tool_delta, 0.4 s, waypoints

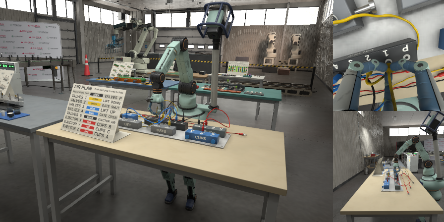R -53 434 1541, 0 100 0, -33 -1 94, 9, tips 0 -11 132, 11 6 132, -12 7 132. Base. Camera 510, 1 25 97, 100 -3 0

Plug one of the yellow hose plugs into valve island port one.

R500499511500500500491t500513490i482490484m518490485 B501500500
